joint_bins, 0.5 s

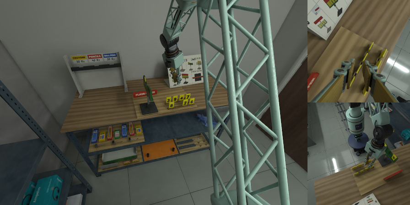R joints 6 35 95 -27 42 79, 876 -192 223, 15 -32 -94, -92 -40 -1, 24. Torso joints 89. Base. Camera 64 190 710, 76 -18 -63, -23 -97 0

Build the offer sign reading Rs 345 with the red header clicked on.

137 149 114 125 143 185 35 128 128 128 128
